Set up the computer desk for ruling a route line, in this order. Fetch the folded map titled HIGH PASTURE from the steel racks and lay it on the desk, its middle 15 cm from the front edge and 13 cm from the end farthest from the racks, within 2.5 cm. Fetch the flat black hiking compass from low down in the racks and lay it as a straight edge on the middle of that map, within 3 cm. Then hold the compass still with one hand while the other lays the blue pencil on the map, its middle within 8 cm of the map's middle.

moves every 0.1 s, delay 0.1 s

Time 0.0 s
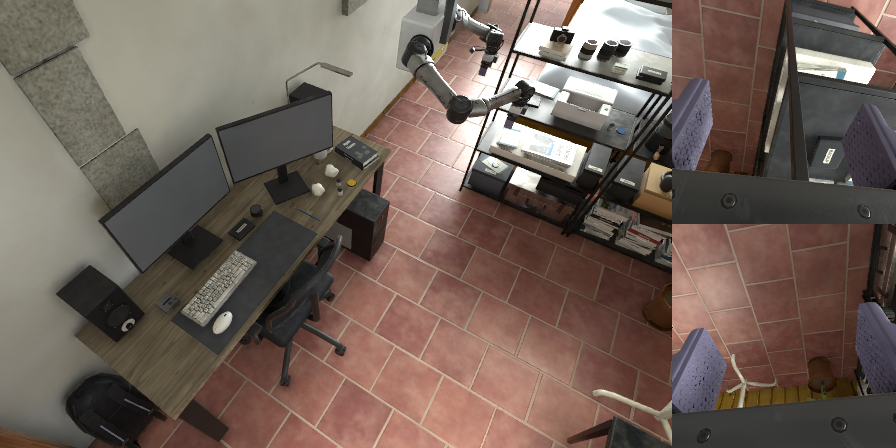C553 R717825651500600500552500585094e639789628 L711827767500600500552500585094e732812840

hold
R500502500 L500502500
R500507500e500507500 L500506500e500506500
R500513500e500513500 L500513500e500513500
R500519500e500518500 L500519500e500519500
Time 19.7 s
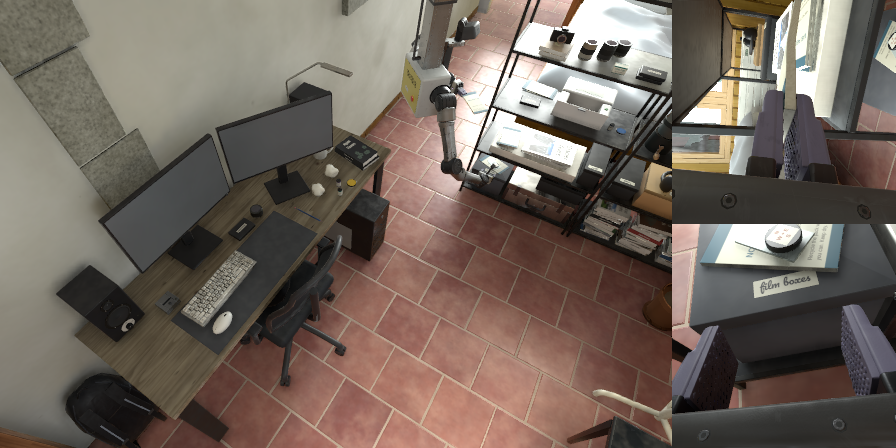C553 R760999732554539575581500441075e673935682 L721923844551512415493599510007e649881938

R500505500e500507497 L500505500e499508501
hold
hold
hold
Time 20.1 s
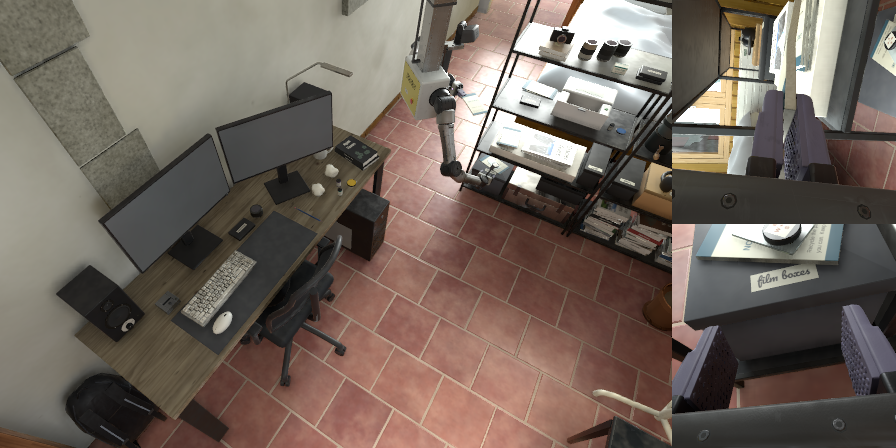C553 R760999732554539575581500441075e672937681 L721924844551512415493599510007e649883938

hold
R501501501 L500501500
R503504505
R506508510
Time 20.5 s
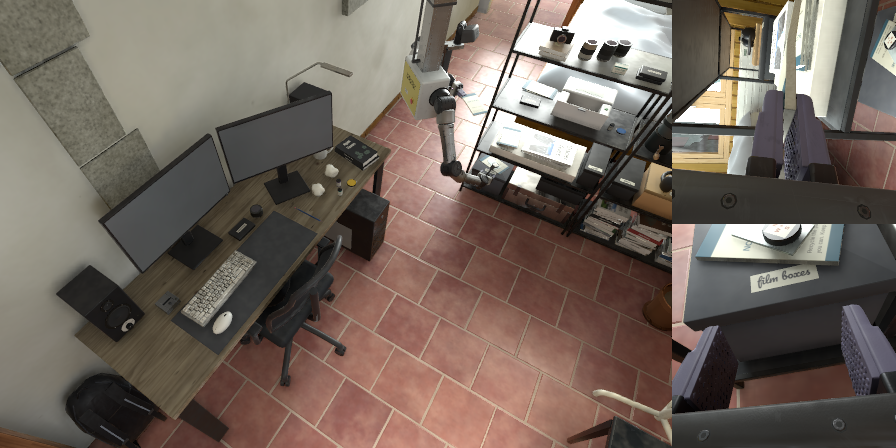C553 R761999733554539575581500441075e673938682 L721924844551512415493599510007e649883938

R512511520
R517513529
R522511534
R525507535
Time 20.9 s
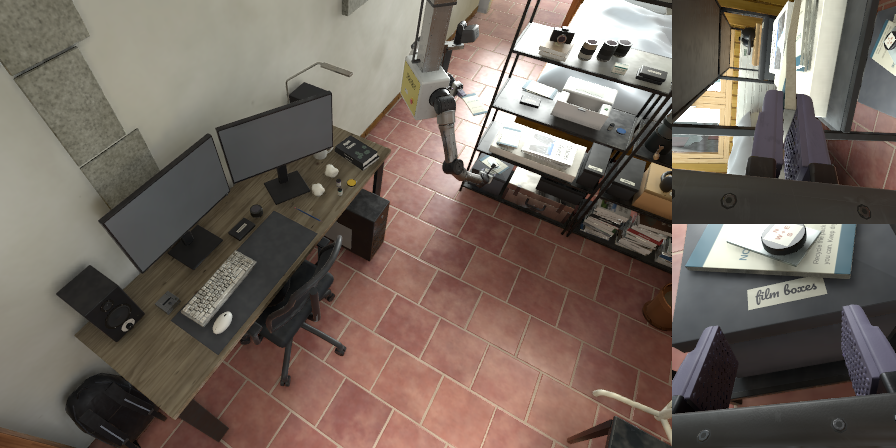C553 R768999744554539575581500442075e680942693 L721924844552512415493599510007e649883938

R525503534
R523501531
R516500523
R510500516
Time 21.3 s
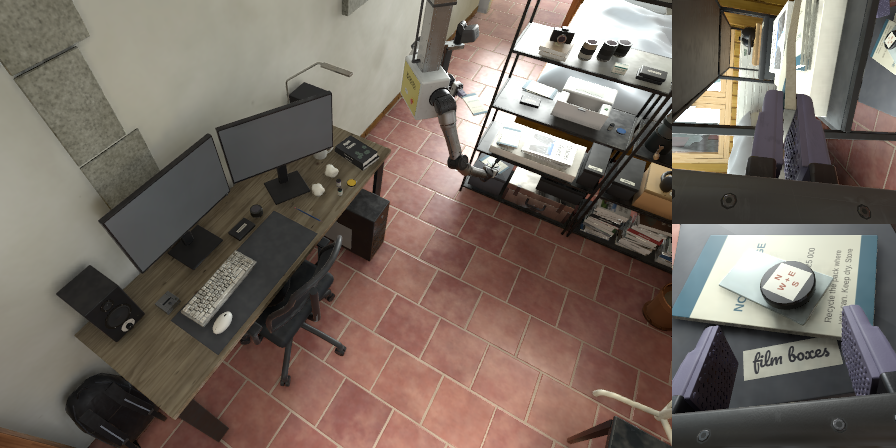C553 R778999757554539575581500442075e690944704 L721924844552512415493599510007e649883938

R504500507
R501501501
hold
hold
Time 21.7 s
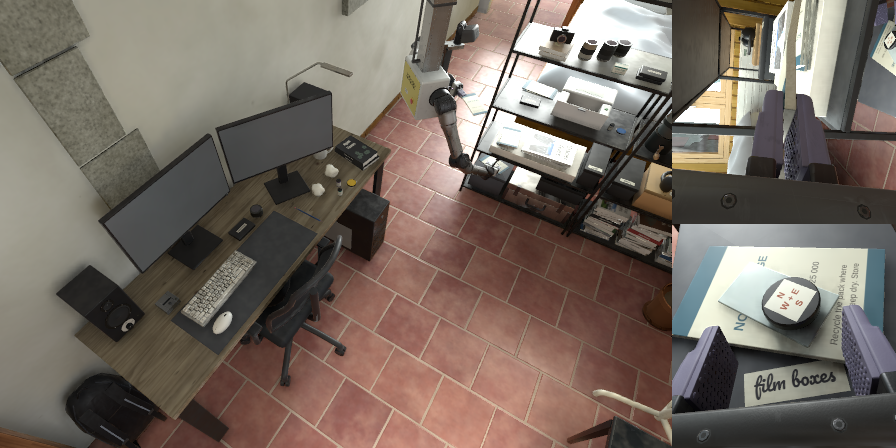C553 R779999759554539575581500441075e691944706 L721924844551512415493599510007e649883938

R503499503
R506499507
R510500511
R513501514
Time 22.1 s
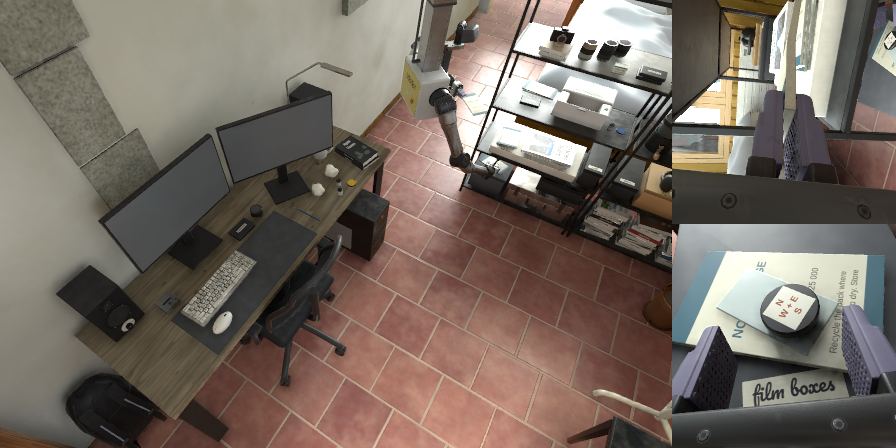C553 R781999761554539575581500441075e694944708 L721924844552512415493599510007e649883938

R514500515
R513501514
R510502511
R507502509
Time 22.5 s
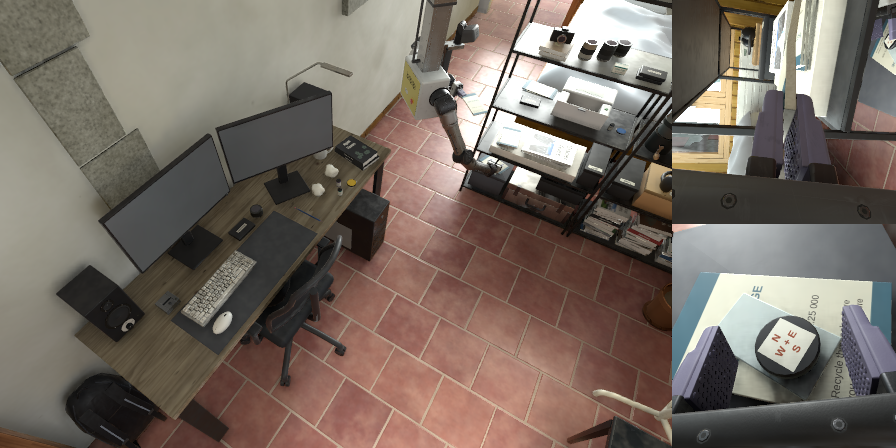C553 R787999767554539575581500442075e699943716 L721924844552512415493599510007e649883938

R504502506
R503501504
hold
hold
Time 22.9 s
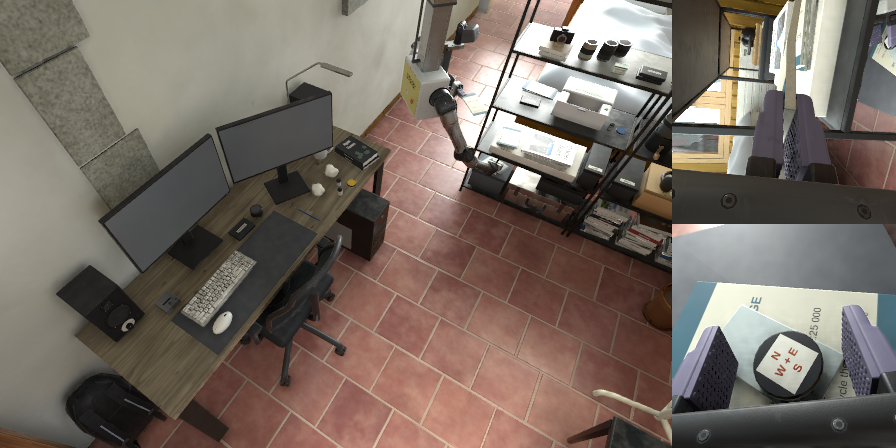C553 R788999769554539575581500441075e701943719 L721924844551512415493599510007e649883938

R500500500
hold
R500500501500500499467
hold
R500500500500500500500
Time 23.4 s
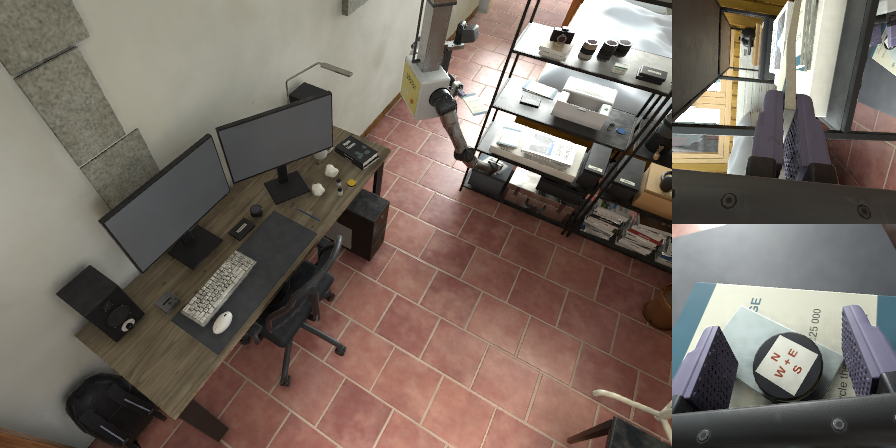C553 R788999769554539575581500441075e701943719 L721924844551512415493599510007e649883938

hold
hold
hold
hold
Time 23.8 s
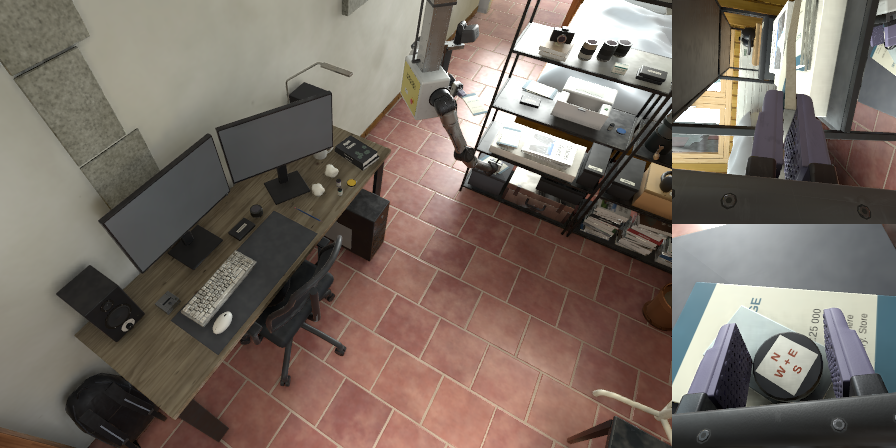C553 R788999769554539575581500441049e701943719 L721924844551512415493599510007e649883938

hold
hold
R500500500500500500494
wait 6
R499499499
R497499497
R493498491
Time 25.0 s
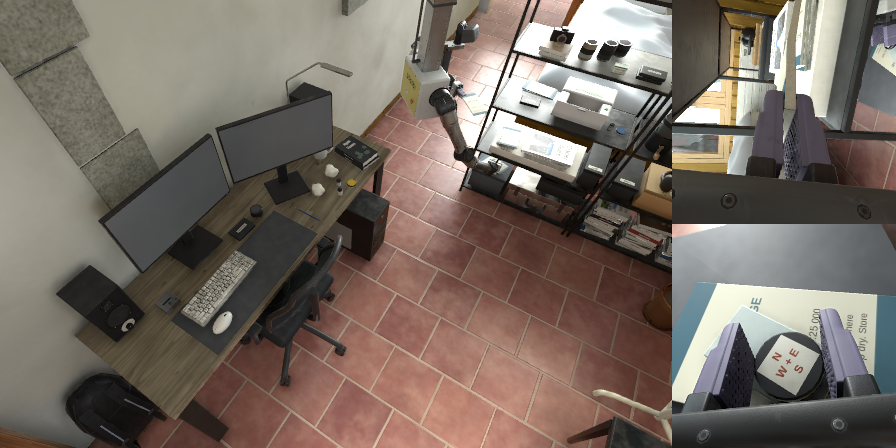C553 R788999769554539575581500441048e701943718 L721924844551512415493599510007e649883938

R488497483e488501475
R481498471e481501466
R474499462 L500501499
R470499457 L498506501500498500500
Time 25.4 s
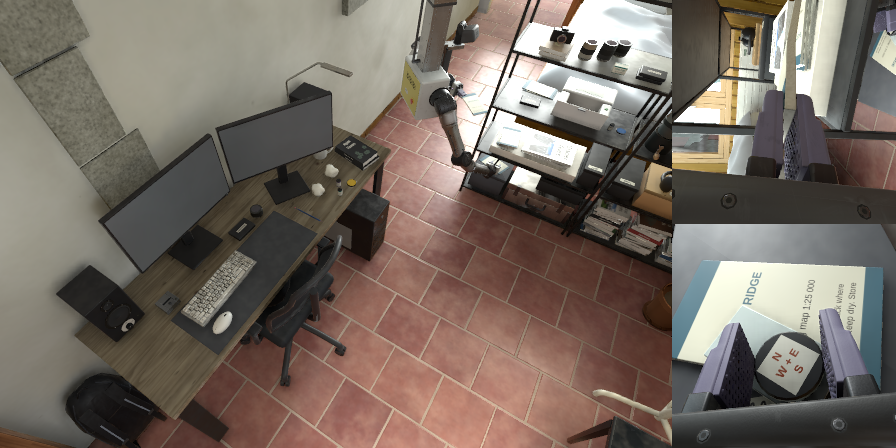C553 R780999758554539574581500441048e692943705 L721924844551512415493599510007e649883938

R468499455 L496514505500495500500
R467500456 L493528511499492499500
R466498459500499500500 L491539515499489499500
R464493466500498500500 L490546517500486500500
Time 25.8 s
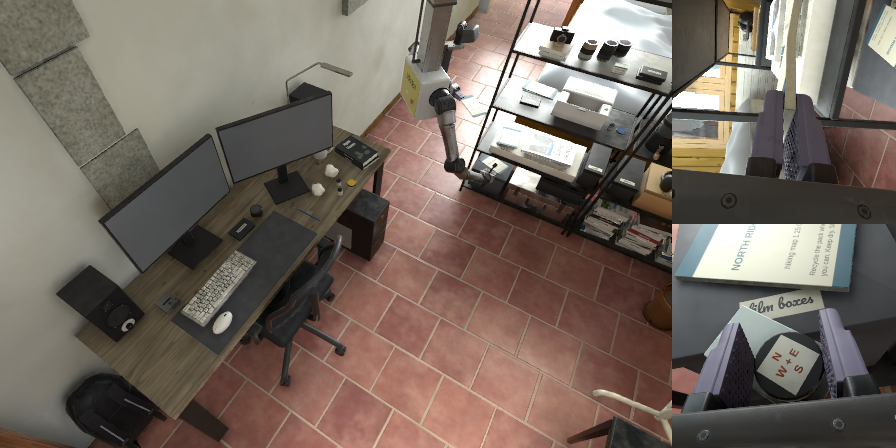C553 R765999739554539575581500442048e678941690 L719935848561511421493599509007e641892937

R461486474500496500500e469485465 L489549518500485500500
R458479484501494500500e470480463 L488549517499484499500
R455473493501493500500e469476463 L486547514499483499500e481528488
R453471498501492500500e467476468 L480541506500481499500e479528485
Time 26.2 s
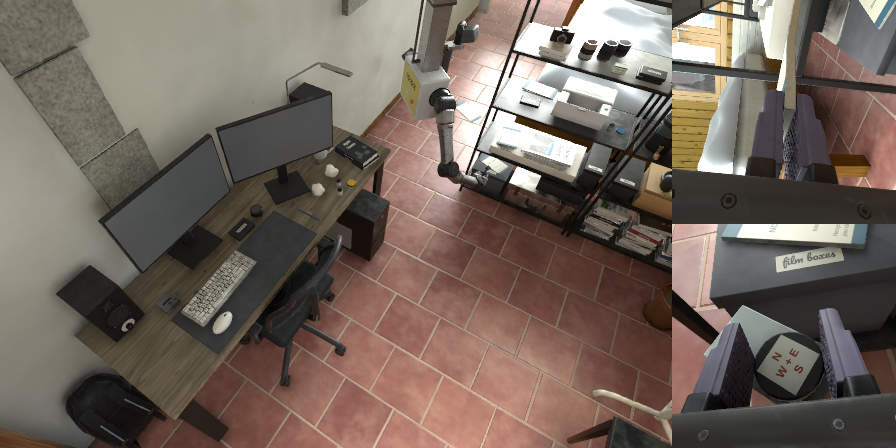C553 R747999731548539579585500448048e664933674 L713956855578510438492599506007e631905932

R452470498500492500500e466476473 L474534497500479499500
R451470498500492500500e469473474 L467527488499477499500
R451470497501492500500e473470474 L465520482499477499500
R453470497501492500500 L472513483500482500500
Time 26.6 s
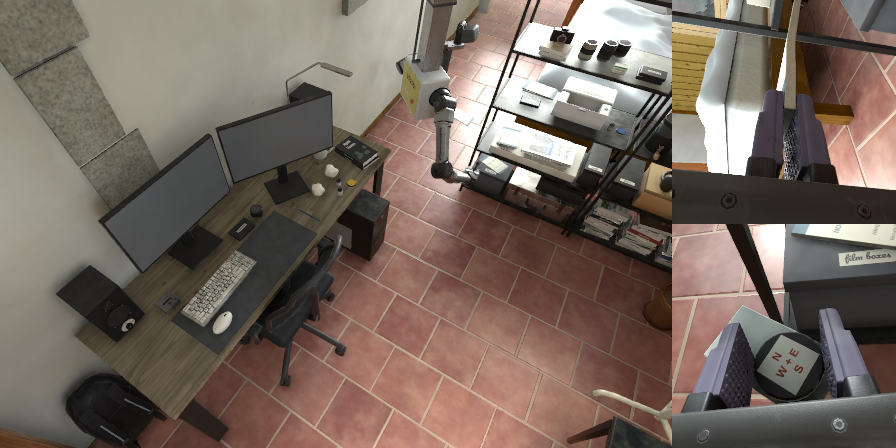C553 R725988730538539584591500459048e650920662 L700969852594509467492600503007e620919923

R455471498500492500500 L483507489500488500500
R460473507500492499500 L494502496500494499500
R467477517501492500500
R478483531501493500500 L501499502
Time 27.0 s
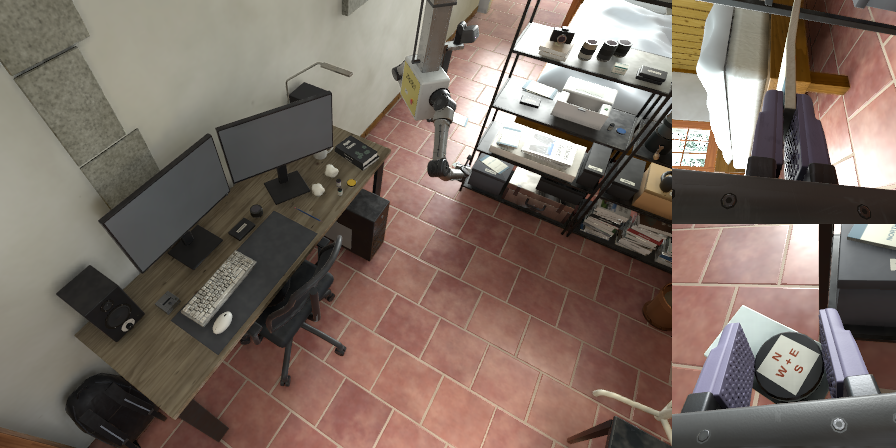C553 R707977733528539587595500470048e643908654 L695971849597509478491600502007e616923919

R489488543500494500500
R496491551500494500500 L501500500
R498492554500494500500
R499493552500495500500
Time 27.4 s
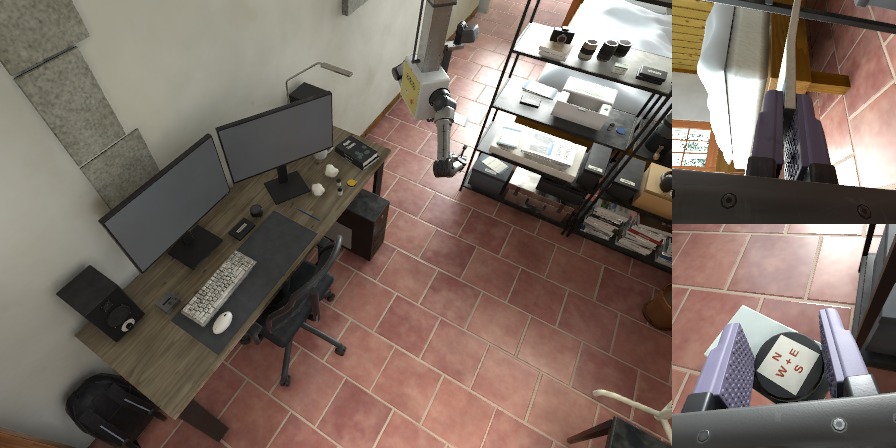C553 R704972754520539590598500478048e656911655 L695971849597509478492600502007e616923919

R499494547500495500500e547512512
R499495538500496500500e542509512
R499496526500497500500e534504510
R500498518e532500508
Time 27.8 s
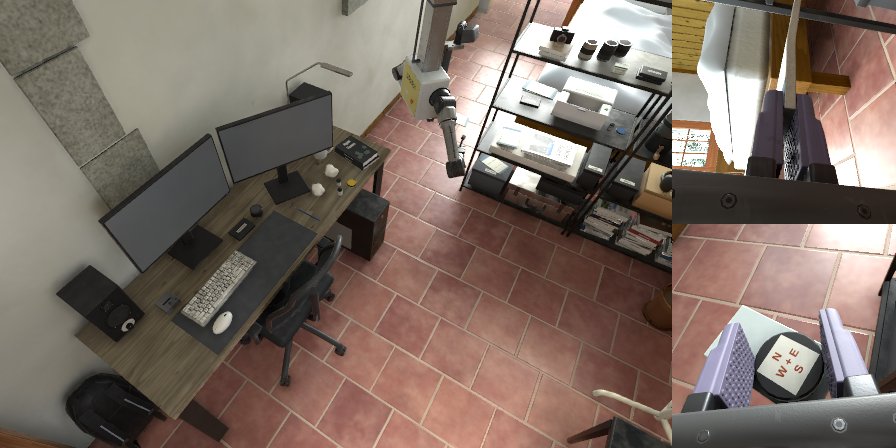C553 R703970770515539591599500484048e673915659 L696971849597509478492600502007e616923919

R499497516501498500500e521503508
R500497515500498500500e500513509
R499498516499498501500e485519510
R499499518e482522513
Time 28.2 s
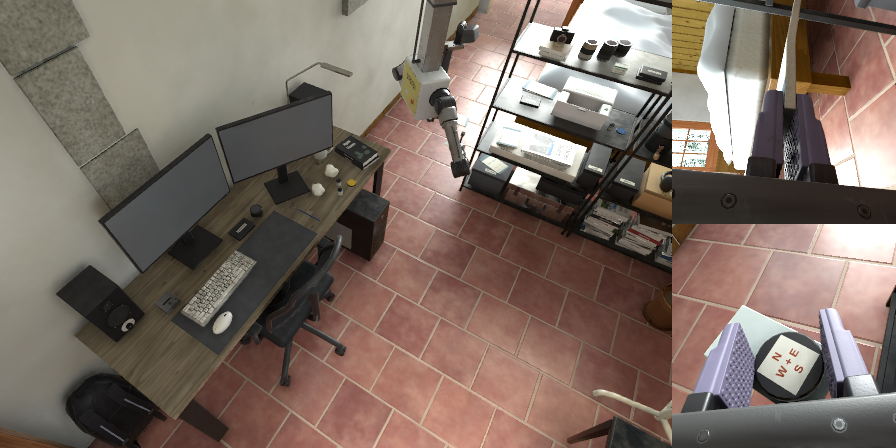C553 R703969777512539591599500487048e676919663 L696971849597509478492600502007e616923919

R499498519500499500500e485521514
R500498514e490516511
R501499506e496507506
Re500501502
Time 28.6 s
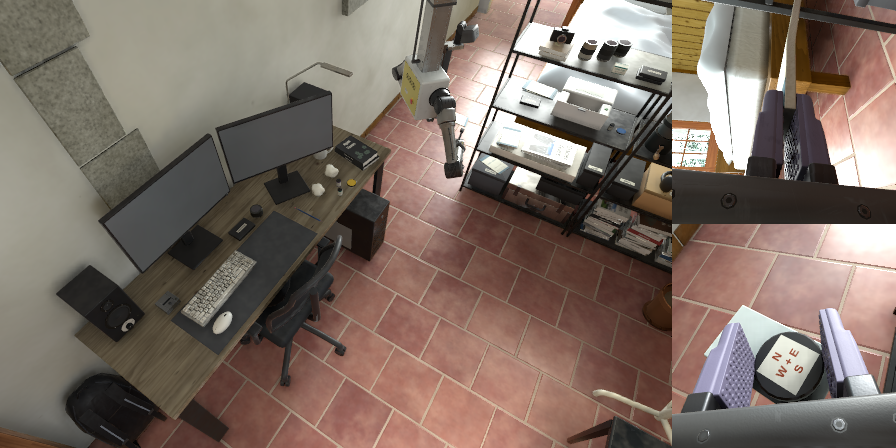C553 R703968783511539591599500488048e671926667 L695971849597509478492600502007e616923919

R501500499
hold
R500499500 L499499500
R500496500e500497500 L500496501e500496500
